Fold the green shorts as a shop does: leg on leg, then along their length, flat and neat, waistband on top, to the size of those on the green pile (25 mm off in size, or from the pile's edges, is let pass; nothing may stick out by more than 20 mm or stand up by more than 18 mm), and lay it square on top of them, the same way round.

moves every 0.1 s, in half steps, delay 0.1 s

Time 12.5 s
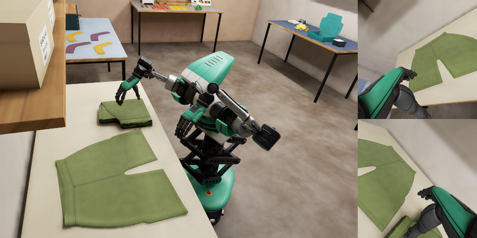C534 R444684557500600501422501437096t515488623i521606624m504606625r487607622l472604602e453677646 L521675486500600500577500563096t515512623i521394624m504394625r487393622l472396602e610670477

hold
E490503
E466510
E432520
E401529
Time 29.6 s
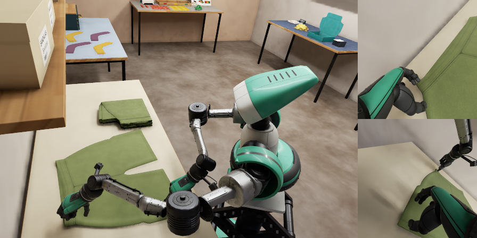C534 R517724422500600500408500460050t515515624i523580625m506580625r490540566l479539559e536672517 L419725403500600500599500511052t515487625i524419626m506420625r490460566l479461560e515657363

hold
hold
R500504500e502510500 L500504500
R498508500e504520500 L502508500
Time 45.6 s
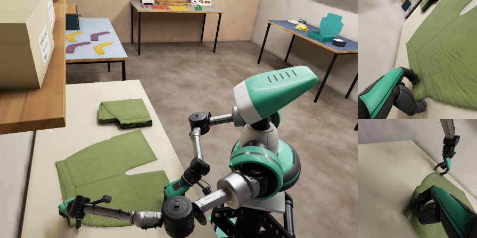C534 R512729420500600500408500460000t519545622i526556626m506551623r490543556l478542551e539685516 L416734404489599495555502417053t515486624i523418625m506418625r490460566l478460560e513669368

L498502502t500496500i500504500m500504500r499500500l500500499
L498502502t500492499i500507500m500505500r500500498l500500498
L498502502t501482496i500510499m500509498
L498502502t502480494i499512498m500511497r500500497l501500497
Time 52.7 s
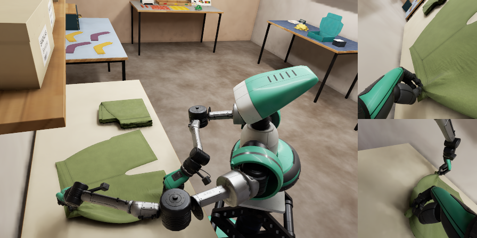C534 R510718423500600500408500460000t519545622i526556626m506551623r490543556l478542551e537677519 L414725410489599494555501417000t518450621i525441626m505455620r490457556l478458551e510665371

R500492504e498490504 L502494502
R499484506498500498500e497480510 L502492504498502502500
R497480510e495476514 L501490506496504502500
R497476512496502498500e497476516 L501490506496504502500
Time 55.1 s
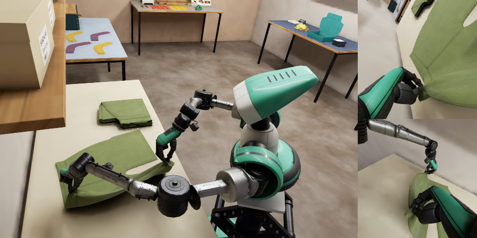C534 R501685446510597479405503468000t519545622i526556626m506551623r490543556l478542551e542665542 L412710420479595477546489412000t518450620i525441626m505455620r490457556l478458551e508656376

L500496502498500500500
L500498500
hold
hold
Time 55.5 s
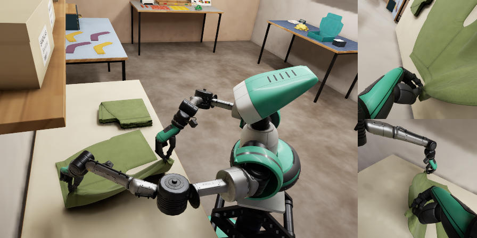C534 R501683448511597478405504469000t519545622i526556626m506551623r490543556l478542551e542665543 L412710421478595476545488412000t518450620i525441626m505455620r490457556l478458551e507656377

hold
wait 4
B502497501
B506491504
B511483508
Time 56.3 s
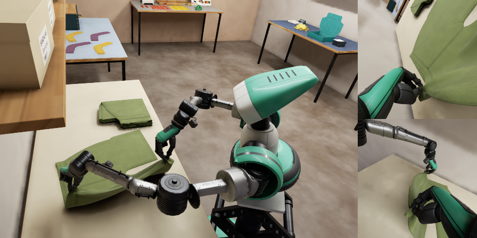C534 R500683448511597478405504469000t519545622i526556626m506551623r490543556l478542551e542665544 L411709421478595476545488412000t518450620i525441626m505455620r490457556l478458551e507656378

B516475512
R499498508498500500500 B520468515
B524462518
B528456521
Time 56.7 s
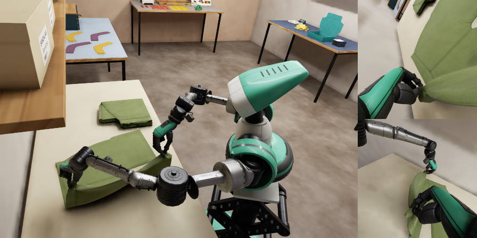C534 R497683458512597478406504465000t519545622i526556626m506551623r490543556l478542551e536665553 L409709427479595475549488414000t518450620i525441626m505455620r490457556l478458551e507656386

R500500502 B531451523
B534448525
B536445527
B538443528
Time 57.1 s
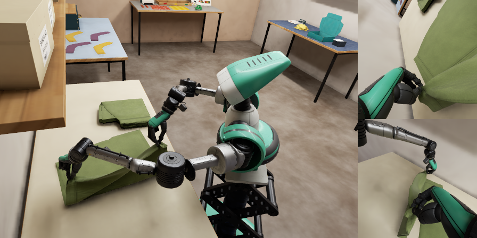C534 R489683475514597479409504458000t519545622i526556626m506551623r490543556l478542551e522665572 L404709437481595474555488417000t518450620i525441626m505455620r490457556l478458551e504656403

B538442528
B538442527
B537443527
B536445526
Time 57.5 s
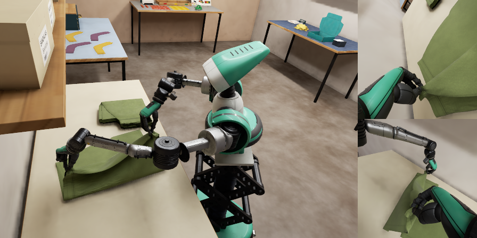C534 R479683494515597480413504451000t519545622i526556626m506551623r490543556l478542551e504665593 L397709449484595472562488422000t518450620i525441626m505455620r490457556l478458551e500656423

B533448525
B530452523
B527458520
B524464517
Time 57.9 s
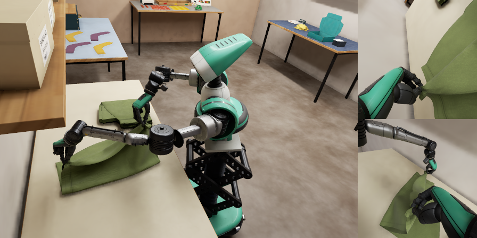C534 R468683509517597481417504445000t519545622i526556626m506551623r490543556l478542551e485665610 L390710459486595471567487427000t518450620i525441626m505455620r490457556l478458551e495656441

B520470515
B515476511
B510484507
B505492504
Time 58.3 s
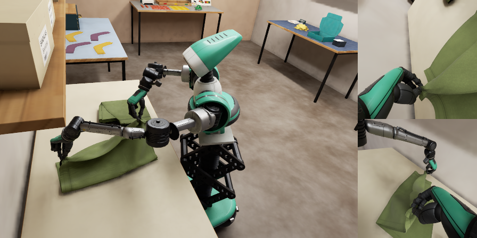C534 R462683517518597482419504441000t519545622i526556626m506551623r490543556l478542551e474665620 L386710464487595470570487429000t518450620i525441626m505455620r490457556l478458551e491656451

hold
hold
hold
hold
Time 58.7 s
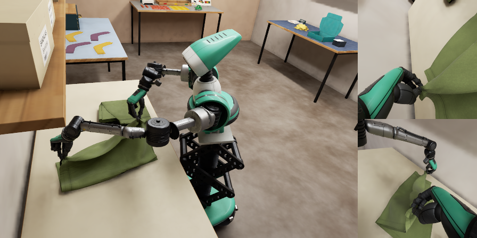C534 R462683518518597482419504441000t519545622i526556626m506551623r490543556l478542551e472665622 L386709464487595470570488430000t518450620i525441626m505455620r490457556l478458551e490656453

hold
hold
hold
hold
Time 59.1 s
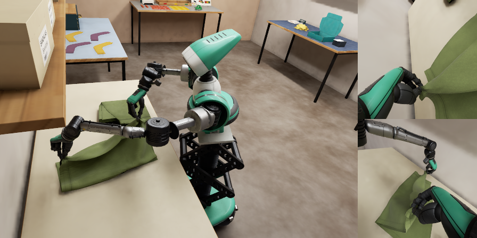C534 R462683518518597482419504441000t519545622i526556626m506551623r490543556l478542551e472665622 L385710464487595470570488430000t518450620i525441626m505455620r490457556l478458551e490656453

hold
hold
hold
R499504506496500499500 L500500502498500500500
R495510513494500499500 L499504504496500501500
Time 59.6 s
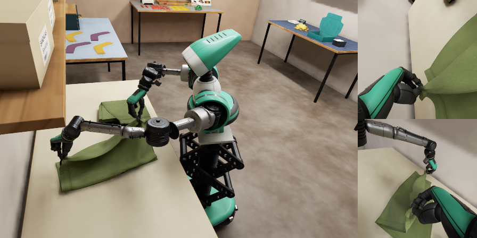C534 R462683518518597482419504441000t519545622i526556626m506551623r490543556l478542551e472665622 L385710464487595470570488430000t518450620i525441626m505455620r490457556l478458551e490656453

R492514519492502498500 L499504506496500501500
R491514521490502498500 L497504505496498501500
R491516521488502497500 L496506507494498501500
R491518522488502499500 L498508508492500500500
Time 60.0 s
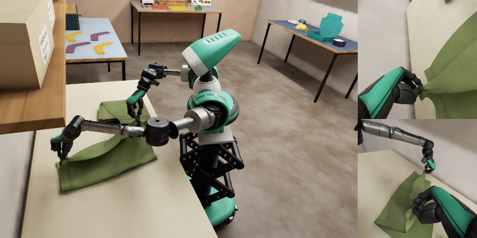C534 R460687522519595475419501442000t519545622i526556626m506551623r490543556l478542551e474669627 L385711465487593467571485431000t518450620i525441626m505455620r490457556l478458551e490656453

R488520524488502499500 L498508508494500499500
R488524526486502497500 L497508505494500499500
R488526526487502495500 L496510507492498500500
R487526528486502497500 L496510507490498500500
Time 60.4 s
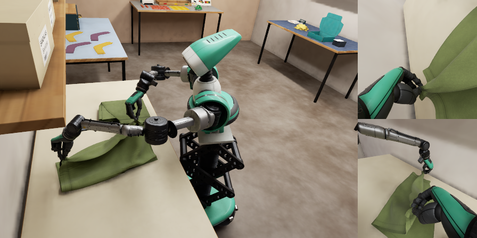C534 R457691526520592466418497443000t519545622i526556626m506551623r490543556l478542551e477675636 L384713466487592462571481432000t518450620i525441626m505455620r490457556l478458551e488656455

R488528526486500497500 L496510507490498500500
R488530526487500495500 L496510507492498498500
R486530525487502495500 L496512509492500498500
R486530525487502495500 L496512507490500498500
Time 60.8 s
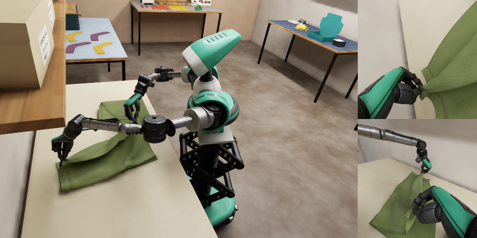C534 R455698532523587457417494444000t519545622i526556626m506551623r490543556l478542551e483682645 L383715468489589456571476434000t518450620i525440626m505455620r490457556l478458551e486656458

R488532524487502495500 L497512505490498498500
R489534522489502495500 L496512507492498498500
R489534522489500495500 L496514507493498496500
R489532520489500495500 L496514507491498496500
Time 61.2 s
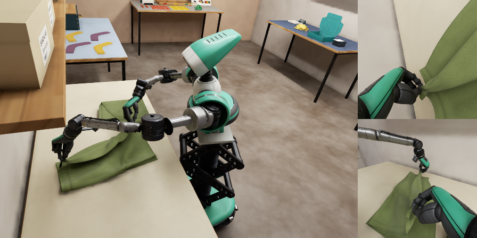C534 R452705536525582449416492446000t519545622i526556626m506551623r490543556l478542551e490686651 L382718469491586450571471436000t518450620i525440626m505455620r490457556l478458551e484656461

R490532518489500495500 L497512505491498496500
R492530519491500496500 L497512505493498496500
R492530517493500496500 L497512505493498496500
R492528515493500496500 L497510503492500498500
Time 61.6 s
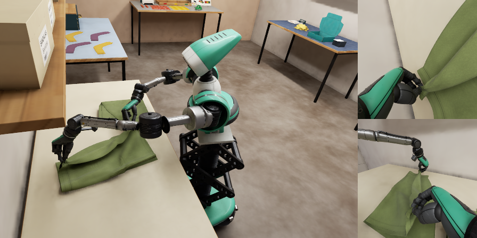C534 R450712540528577443416491446000t519545622i526556626m506551623r490543556l478542551e495690655 L382721470494583445571465439000t518450620i525440626m505455620r490457556l478458551e482658466

R493526513493500496500 L497510503492500498500
R493524513493500496500 L497510503493498496500
R493524511495500497500 L499508504495498497500
R496522509495500497500 L499508504497498497500
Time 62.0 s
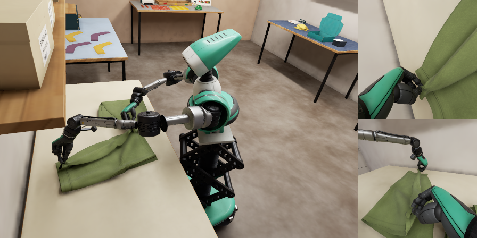C534 R448717543530573439416490447000t519545622i526556626m506551623r490543556l478542551e498692657 L381723471497580441571460442000t518450620i525440626m505455620r490457556l478458551e479659470

R497518505 L500508502497500497500
R497514503496500499500 L500506502497500497500
R500508502
hold
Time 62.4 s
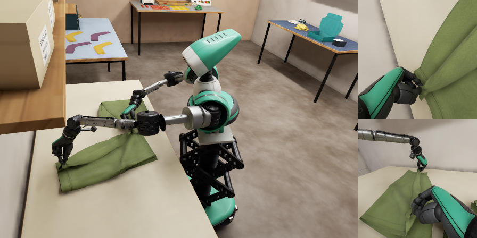C534 R448721544531571437416490447000t519545622i526556626m506551623r490543556l478542551e500694658 L381725471498579439570457443000t518450620i525440626m505455620r490457556l478458551e478660473

hold
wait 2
Rt502533480i493479490m498486492r500500501 L500500502t502473483i494525489m500508495r500500501l500500501
R502500500502500500500t500518492i495487495m499494497r500499502l500500502 L498500501502502500500t500488494i496516494m501500500r500500503l501501503
R503500503t497497500i497499499m500504501r500499505l501497505 L498500501t497508502i498505498m501489504r500504506l501502507
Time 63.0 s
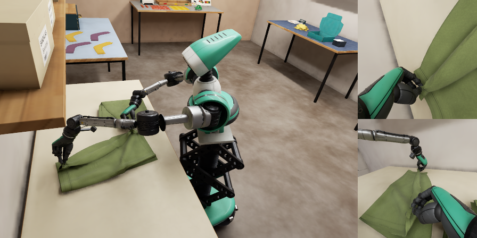C534 R448721544531571437416490447000t519545622i527556626m507551623r490543556l478542551e500694658 L381725471498579439570457443000t519450620i526440627m505455620r490457556l478458551e478660473

R503500503502500500500t496492502i497501500m500506502r500498505l501497507 L500500502502502500500t496514504i498503499m501488505r500504506l500502505
R502502500t496485502i498504499m500512503r500499504 Lt495521504i498500498m501481505r500502506l500501503
R502502500502500500500t495488502i499502499m500508502l500500504 L500500500502502500500t493518504i498504498m501484506r500500504l500500502
R504502501t499491501i500506500m500508501r500500502l500500502 L500500502t496514501i499496499m501487502r500499503
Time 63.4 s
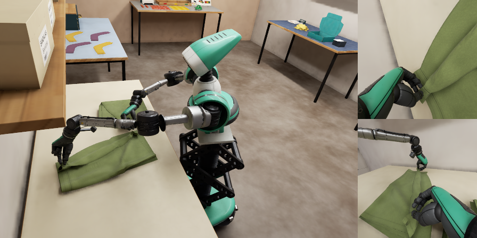C534 R448722544531572438416490447009t515535624i523559625m506559625r490541562l479539558e500693658 L380725472497580440570458442009t516465624i524441625m506441625r490460564l478461557e478661473

Rt500499500i500502500m500501500r500500502 L500500502502502500500t500503500i500497500m500498500
R504500501502500500500t501496500i500506501m500504500r500500502 Lt501502500i500493501m500498499l501500501
R504500501t500499500i500502500m500501500r500500502 L498500501502500500500t501499500i500496501
Rt500495500i500506500m500505500 L498500501504502501500t501503500i500495500m500497500
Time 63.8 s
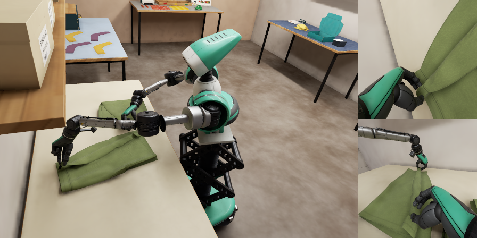C534 R449722545531573439416491447019t515530625i523564626m506564626r490541564l478539560e500693658 L380725472497581441569459440022t514472625i523436625m507435625r490460566l479461559e478661473

R502502500501500502500t500499500i500501500m500501500 L500500502t501501500i500498500m500499500
R504502501t500494500i500505500m500506500r500499501 L500500502502502500500t500505500i500495500m500496500
Rt500498500i500501500m500501500 Lt500502500i500498500m500498500
R501500502502500500500t500494500i500506500m500506500 L500500502502502500500t500505500i500495500m500494500
